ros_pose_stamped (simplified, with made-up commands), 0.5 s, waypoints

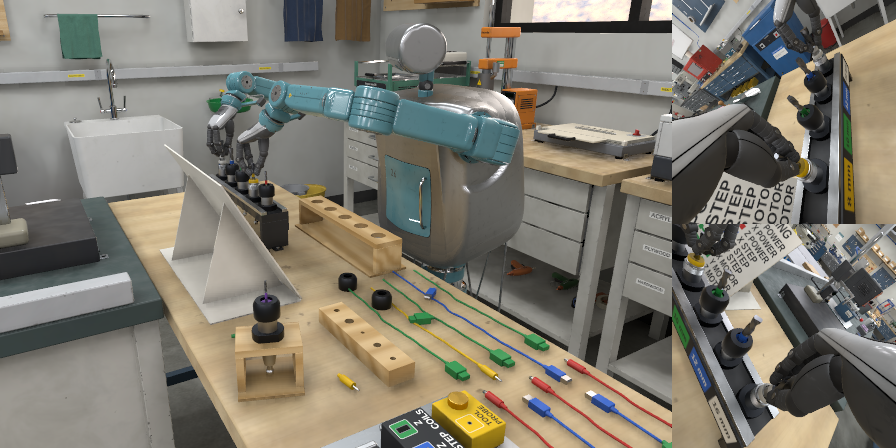R 503 -446 176, 2 1 -100, 91 42 2, 7, tips 15 34 124, 23 54 125, 7 58 125. L 504 -189 174, 2 -1 -100, -64 77 -2, 0, tips 15 -40 124, 23 -51 125, 6 -55 125. Base. Camera 1003 1122 521, -47 -82 -34, -87 50 0
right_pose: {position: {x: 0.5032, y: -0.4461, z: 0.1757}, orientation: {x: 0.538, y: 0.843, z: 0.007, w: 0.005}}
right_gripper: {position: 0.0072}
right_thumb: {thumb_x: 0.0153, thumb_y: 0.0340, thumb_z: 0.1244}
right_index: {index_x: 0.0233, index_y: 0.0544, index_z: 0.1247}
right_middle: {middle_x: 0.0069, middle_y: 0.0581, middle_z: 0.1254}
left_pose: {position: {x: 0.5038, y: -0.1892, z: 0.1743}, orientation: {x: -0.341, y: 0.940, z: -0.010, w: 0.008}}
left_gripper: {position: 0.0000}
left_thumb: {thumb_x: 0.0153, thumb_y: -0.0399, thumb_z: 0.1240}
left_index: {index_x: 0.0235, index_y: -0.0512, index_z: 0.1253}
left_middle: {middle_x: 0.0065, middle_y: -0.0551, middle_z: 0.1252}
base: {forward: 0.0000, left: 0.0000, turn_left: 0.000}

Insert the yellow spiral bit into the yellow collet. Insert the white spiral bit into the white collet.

right_pose: {position: {x: 0.5033, y: -0.4462, z: 0.1955}, orientation: {x: 0.539, y: 0.842, z: -0.001, w: 0.001}}
right_gripper: {position: 0.0128}
right_thumb: {thumb_x: 0.0156, thumb_y: 0.0311, thumb_z: 0.1245}
right_index: {index_x: 0.0236, index_y: 0.0573, index_z: 0.1250}
right_middle: {middle_x: 0.0067, middle_y: 0.0599, middle_z: 0.1255}
left_pose: {position: {x: 0.5038, y: -0.1891, z: 0.1890}, orientation: {x: -0.341, y: 0.940, z: -0.009, w: 0.007}}
left_gripper: {position: 0.0162}
left_thumb: {thumb_x: 0.0152, thumb_y: -0.0321, thumb_z: 0.1239}
left_index: {index_x: 0.0242, index_y: -0.0622, index_z: 0.1255}
left_middle: {middle_x: 0.0065, middle_y: -0.0628, middle_z: 0.1250}
base: {forward: -0.0001, left: 0.0007, turn_left: 0.000}
